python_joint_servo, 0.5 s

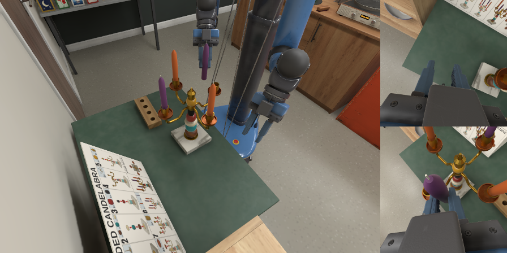R joints -38 4 127 4 -90 -5, 442 92 1079, 47 47 -75, 71 -71 0, 20. L joints 26 13 111 10 -95 -18, 550 401 1030, 50 4 -87, 9 -100 0, 34. Torso joints 761. Base. Camera 950 536 1519, -44 -46 -77, -72 69 0
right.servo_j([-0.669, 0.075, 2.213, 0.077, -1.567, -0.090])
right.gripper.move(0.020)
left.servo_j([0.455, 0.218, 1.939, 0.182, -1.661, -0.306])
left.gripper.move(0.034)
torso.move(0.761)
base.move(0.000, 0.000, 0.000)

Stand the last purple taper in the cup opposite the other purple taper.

right.servo_j([-0.791, 0.165, 2.151, 0.017, -1.582, -0.021])
right.gripper.move(0.013)
left.servo_j([0.454, 0.218, 1.940, 0.182, -1.661, -0.305])
